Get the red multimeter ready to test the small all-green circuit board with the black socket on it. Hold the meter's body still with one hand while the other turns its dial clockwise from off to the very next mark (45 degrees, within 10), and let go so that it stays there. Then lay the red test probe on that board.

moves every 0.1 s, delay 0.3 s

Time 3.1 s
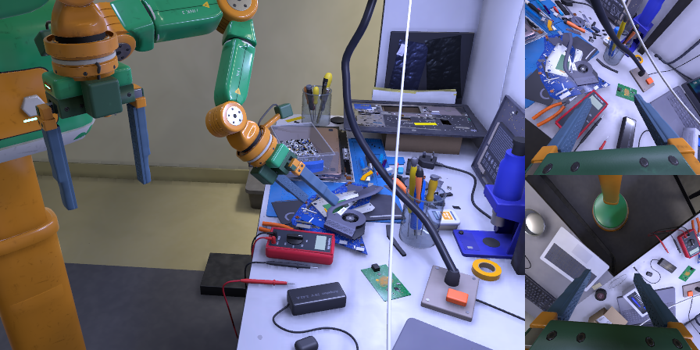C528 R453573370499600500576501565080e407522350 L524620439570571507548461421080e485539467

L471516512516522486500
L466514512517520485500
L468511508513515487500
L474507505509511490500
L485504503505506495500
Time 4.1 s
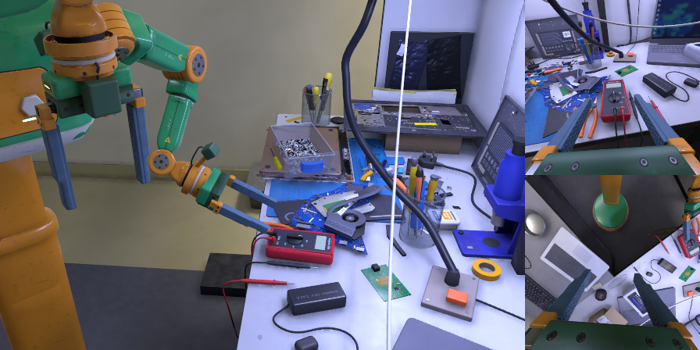C528 R453573370499600500576501565080e408522350 L502634449589542483481500402080e459567484

hold
hold
L498501500
hold
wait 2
L502507499
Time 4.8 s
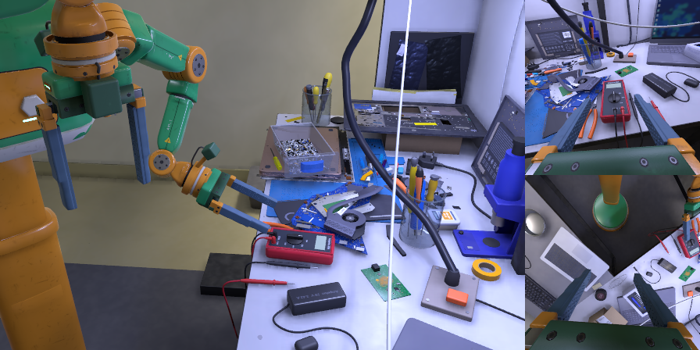C528 R453573370499600500576501565080e408522350 L502634449589542483481500402080e459567484

L505514498499500500500
L507520498499500501500
L509523498499500501500
L508522498
L505519498
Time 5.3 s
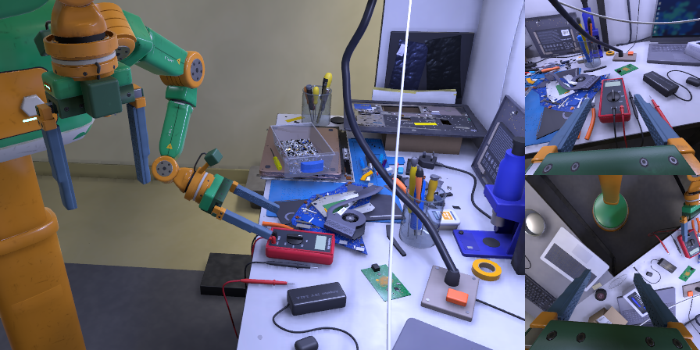C528 R453573370499600500576501565080e408522350 L504638448589542482481499402080e458569483

L503514499
L501509500
L500505500
hold
hold
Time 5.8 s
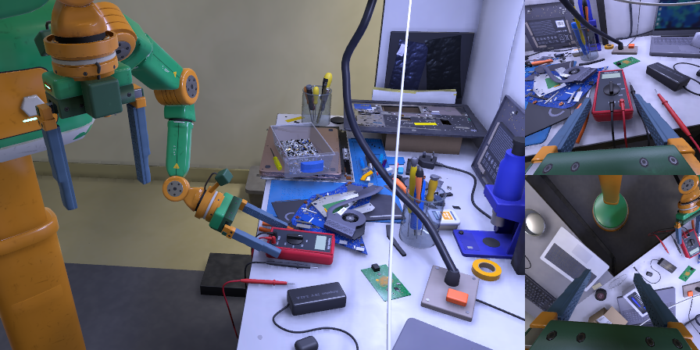C528 R453573370499600500576501565080e408522350 L508648447589542482481498402080e455577479

L499501500500500500460
L499501500500500500460
L499501500500501500460
L499501500500501500490
L499501500500500500490
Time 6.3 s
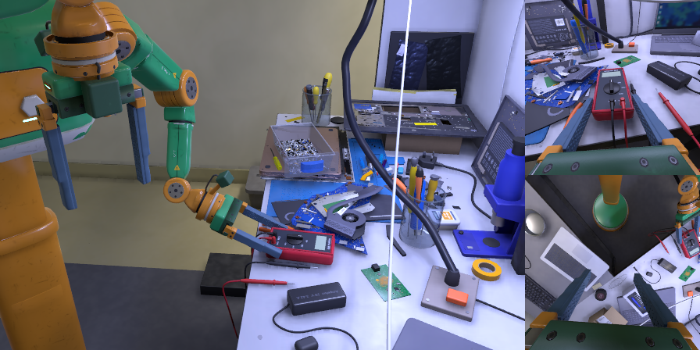C528 R453573370499600500576501565080e408522350 L508649447589543482481498402072e455577478

L499501500500500500490
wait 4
R501507507503500497500 L499495500
R504513515506499495460 L498487500
R505518521509498493460 L497478499501501499500
R506523527511498491460 L493473498504502497500
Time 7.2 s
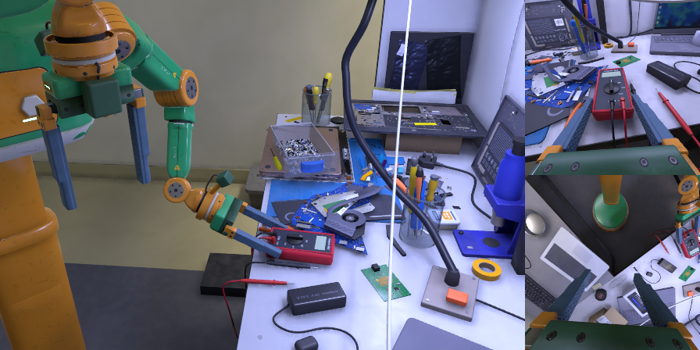C528 R453573370499600501576500565080e408522350 L508649447588543482480498402072e455577478

R508524529512498490470 L485472495511506494500
R508523529513498489500 L477474492517510491500
R508523530513499489500 L473480491520512491500
R508523530512499490500 L472486491520512491500
R508522529512498490500 L473490490520512491500
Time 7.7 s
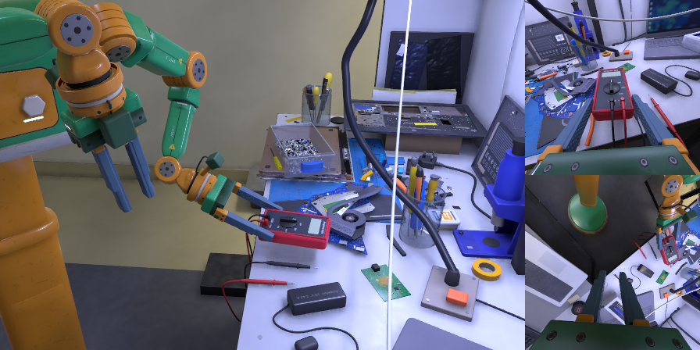C528 R458585384514597519573477565024e407530345 L503636445589542481474511404072e459569483

R509522529512498489500 L473492490521511491500
R509523528512499489500 L472494490521511491500
R508523528512499489500 L472495490520512491500
R507523527512498489500 L472496490520513491500
R507524526512498489500 L473497490520512491500
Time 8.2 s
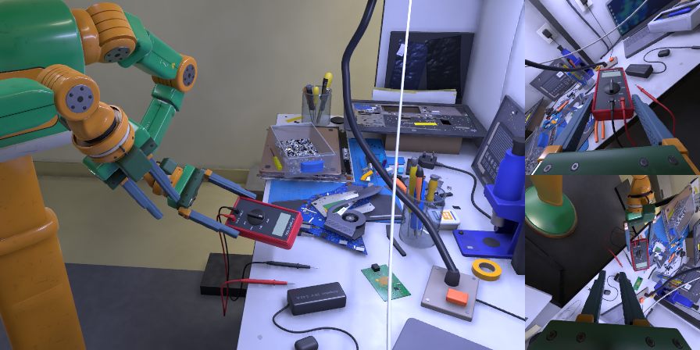C528 R463598400530586541564450558024e406543343 L489628440590536476460551424072e454570484

R508524526512499489500 L477498492516509493500
R507524524511499489500 L483499494512507495500
R505520518508500491500 L490499496507504496500
R504515512506500494500 L496500498502502498500
R502509507503500496500
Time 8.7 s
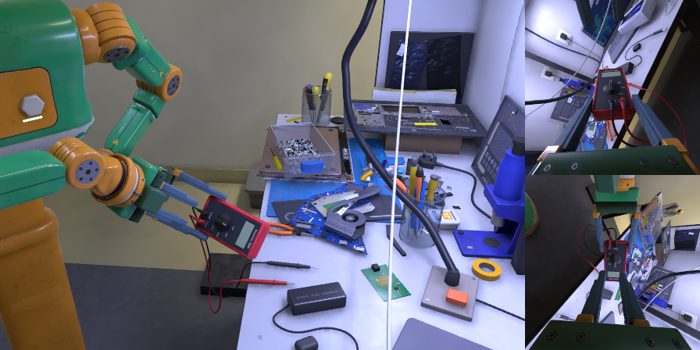C528 R468611415544567559550427546024e404561345 L475626436589533470456578455072e446574484

R500505502501500498500
R499502500 L498500500
hold
hold
hold
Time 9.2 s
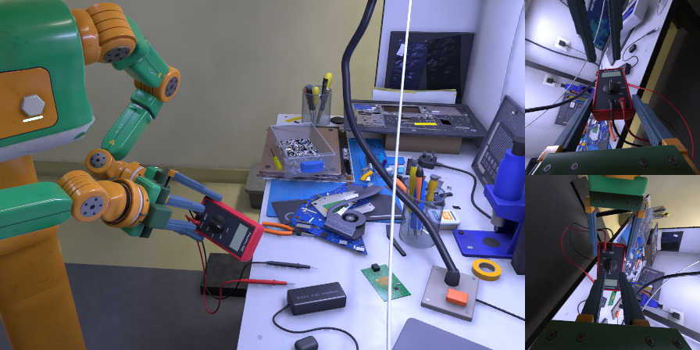C528 R470616420549558564543419540024e403570349 L474626435589532468456580460072e445575484

hold
hold
R498502499
hold
hold
